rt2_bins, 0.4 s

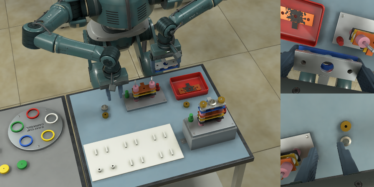R 465 -142 96, 1 0 -100, 1 -100 0, 35. L 405 85 131, -1 0 -100, 1 -100 0, 93. Base. Camera 1688 -330 1454, -66 16 -74, 27 96 -3

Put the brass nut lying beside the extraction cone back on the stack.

0 137 95 92 128 128 128 174 148 62 148 129 127 128 62 128 128 128
